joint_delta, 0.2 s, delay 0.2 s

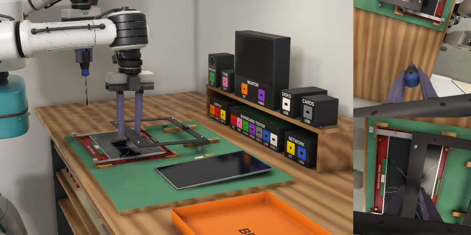R joints 94 11 -101 93 -84 81 -15, 412 5 64, -5 0 -100, 99 9 -5, 38. L joints 100 79 -75 121 -75 110 -17, 340 356 224, 0 0 -100, -88 -47 0, 31. Torso joints 333. Base. Camera 112 -1463 489, 28 93 -25, 96 -29 -2

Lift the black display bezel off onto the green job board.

R470415513189527541277490 L500500500500501500499469 B500500500
